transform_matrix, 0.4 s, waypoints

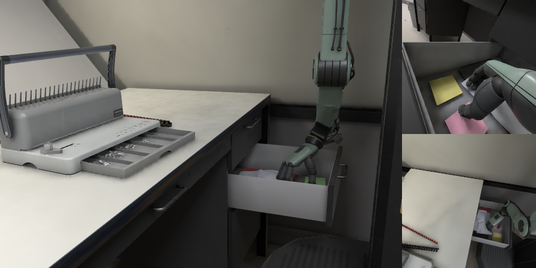R 175 -151 36, -12 22 -97, 84 55 2, 54, tips 19 20 149, 27 92 150, 6 93 150, -16 94 145. Camera -13 1172 619, 37 -89 -27, -92 -38 -3
matrix: -0.535 0.836 -0.120 0.175 0.806 0.548 0.224 -0.151 0.253 0.023 -0.967 0.036; gripper: 0.054; thumb: 0.019 0.020 0.149; index: 0.027 0.092 0.150; middle: 0.006 0.093 0.150; ring: -0.016 0.094 0.145

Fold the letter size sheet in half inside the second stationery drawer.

matrix: -0.565 0.811 -0.155 0.165 0.774 0.585 0.243 -0.152 0.287 0.017 -0.958 0.035; gripper: 0.053; middle: 0.005 0.093 0.150; ring: -0.016 0.093 0.145
